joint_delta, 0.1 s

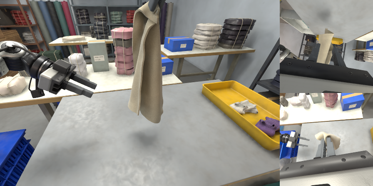R joints 127 37 -72 100 -88 98 -125, 445 -119 1195, 66 14 -74, 20 -98 -1, 6. L joints 94 45 -89 84 -36 66 -69, 484 74 969, -12 -84 -54, 99 -15 1, 38. Torso joints 290. Base. Head -11 34. Camera 127 -18 1182, 81 -16 -56, -20 -98 0

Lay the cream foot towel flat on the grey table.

R500500500500500499499494 L481480522489524450514500 B500500500
